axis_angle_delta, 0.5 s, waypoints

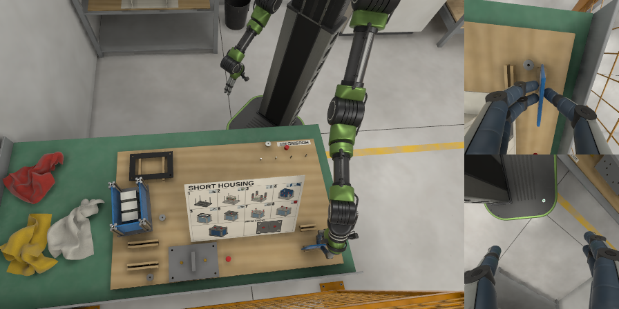R 129 -221 685, 0 0 -100, 100 0 0, 126, tips 0 -75 146, 12 74 147, -12 74 147. L 656 597 953, 0 0 -100, 70 71 0, 6, tips 0 11 145, 12 -13 146, -12 -11 147. Base. Camera 1031 370 2075, -36 -21 -91, -63 77 7

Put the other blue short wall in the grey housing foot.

right position: 0.0 0.0 0.0; thumb: 0.0 0.0 0.0; index: 0.0 0.0 0.0; middle: 0.0 0.0 0.0
left position: 0.0 -0.1 -0.3; gripper: 0.2; thumb: 0.0 0.0 0.0; index: 0.0 0.6 0.1; middle: 0.0 0.1 0.0
base: 0.0 0.0 0.0
